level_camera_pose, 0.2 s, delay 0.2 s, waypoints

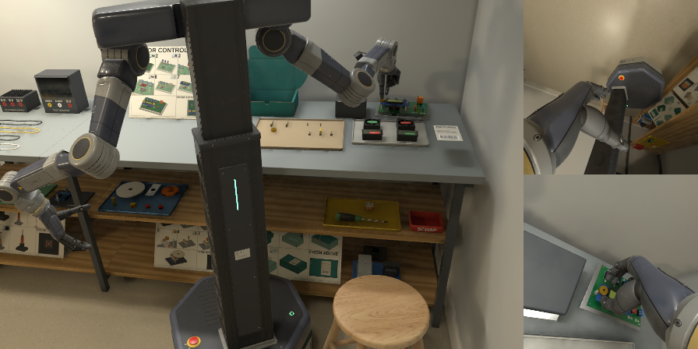R 439 660 1739, 0 100 0, 39 0 92, 33, tips 15 23 124, 24 70 125, 6 71 125, -10 40 66, -21 39 59. L -576 797 1131, 77 38 52, 7 -85 52, 96, tips 15 12 123, 21 -106 124, 4 -106 125, -13 -107 122, -28 -104 102. Base. Camera 1545, -3 50 87, 100 6 0
R610665685500600500539500592033t500500500i500500500m500500500r500500500l500500500 L356699533577538552507415552096t500500500i500500500m500500500r500500500l500500500 B500500500

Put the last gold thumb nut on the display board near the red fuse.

R610658685500600500538500592033t500499500r500499500 L356699533577538551507415552096
